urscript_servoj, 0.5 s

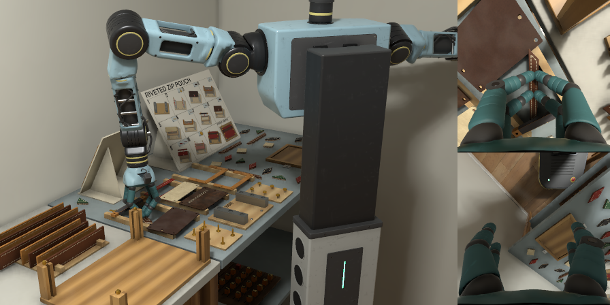R joints 29 85 -41 142 78 -86 -35, 304 -274 195, 0 0 -100, 0 100 0, 112, tips 19 -66 131, 19 66 131, -19 66 131, -19 -66 131. L joints 18 110 -87 119 -100 31 112, 122 482 32, -17 -3 -99, -14 99 0, 0, tips 19 7 129, 19 -6 128, -19 -8 129, -19 7 129. Torso joints 841. Base. Camera -1285 683 739, 89 -29 -35, -31 -95 0
servoj([0.5096, 1.4914, -0.7232, 2.4827, 1.3606, -1.4977, -0.6050]) # right
rq_move(0) # right
set_thumb([0.019, -0.066, 0.131]) # right
set_index([0.019, 0.066, 0.131]) # right
set_middle([-0.019, 0.066, 0.131]) # right
set_ring([-0.019, -0.066, 0.131]) # right
servoj([0.3098, 1.9264, -1.5142, 2.0702, -1.7448, 0.5417, 1.9509]) # left
rq_move(255) # left
set_thumb([0.019, 0.007, 0.129]) # left
set_index([0.019, -0.006, 0.128]) # left
set_middle([-0.019, -0.008, 0.129]) # left
set_ring([-0.019, 0.007, 0.129]) # left
set_torso([0.841])
set_base([0.000, 0.000, 0.0000])

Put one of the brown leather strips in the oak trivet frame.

servoj([0.2879, 1.9507, -1.5254, 2.0913, -1.7053, 0.5741, 1.9119]) # left
rq_move(247) # left
set_thumb([0.019, 0.010, 0.130]) # left
set_index([0.019, -0.010, 0.130]) # left
set_middle([-0.019, -0.009, 0.130]) # left
set_ring([-0.019, 0.009, 0.129]) # left
set_base([0.000, 0.000, -0.0002])
